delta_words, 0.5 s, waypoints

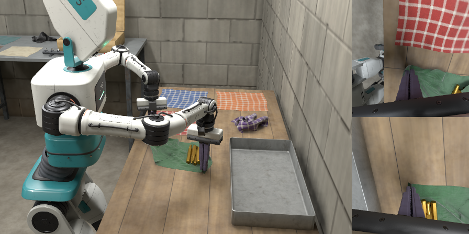R 110 853 1427, -1 100 0, -93 -1 38, 2. L -102 843 1686, 3 99 -17, 99 0 16, 2. Base. Camera 876, 0 41 91, 100 0 0

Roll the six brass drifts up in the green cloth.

R right 22 up 1 near 1 ccw 8 tipright 1 open 1 L right 0 open 1 B500500500
